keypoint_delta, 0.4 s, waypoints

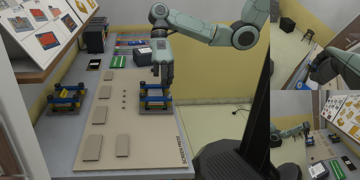R 105 399 759, 0 100 -1, 1 -1 -100, 17, tips 20 37 149, 31 73 150, 8 74 150, -13 52 68. Base. Camera 504, -2 50 87, 100 3 0

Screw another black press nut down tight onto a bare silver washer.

R512504455499499481503499512t501509497i499496499m500496498r500500500 B500500500
